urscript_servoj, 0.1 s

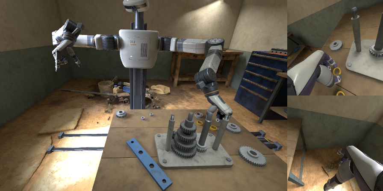R joints 78 90 -61 132 68 -77 85, 461 -357 224, 20 28 -94, 82 -57 0, 72, tips 15 -12 123, 15 106 124, 7 44 75, -10 40 66, -22 39 60. L joints 92 44 -112 81 54 -59 102, 696 324 32, 15 -15 -98, -72 -70 0, 15, tips 15 -25 124, 15 -65 125, 6 -44 70, -10 -41 62, -22 -39 57. Torso joints 603. Base. Camera 1124 -23 386, -90 6 -43, 5 100 3
servoj([1.3612, 1.5755, -1.0696, 2.3121, 1.1896, -1.3407, 1.4904]) # right
rq_move(64) # right
set_thumb([0.015, -0.012, 0.123]) # right
set_index([0.015, 0.106, 0.124]) # right
set_middle([0.007, 0.044, 0.075]) # right
set_ring([-0.010, 0.040, 0.066]) # right
set_little([-0.022, 0.039, 0.060]) # right
servoj([1.6128, 0.7753, -1.9560, 1.4198, 0.9367, -1.0261, 1.7867]) # left
rq_move(216) # left
set_thumb([0.015, -0.025, 0.124]) # left
set_index([0.015, -0.065, 0.125]) # left
set_middle([0.006, -0.044, 0.070]) # left
set_ring([-0.010, -0.041, 0.062]) # left
set_little([-0.022, -0.039, 0.057]) # left
set_torso([0.603])
set_base([0.000, 0.000, 0.0000])

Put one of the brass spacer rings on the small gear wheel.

servoj([1.3604, 1.5749, -1.0708, 2.3102, 1.1887, -1.3391, 1.4897]) # right
set_middle([0.006, 0.044, 0.075]) # right
set_ring([-0.010, 0.040, 0.067]) # right
set_little([-0.021, 0.039, 0.060]) # right
servoj([1.6769, 0.7364, -1.9439, 1.4016, 1.0010, -1.1062, 1.7801]) # left
rq_move(255) # left
set_thumb([0.015, -0.028, 0.124]) # left
set_index([0.015, -0.061, 0.125]) # left
set_little([-0.021, -0.039, 0.057]) # left
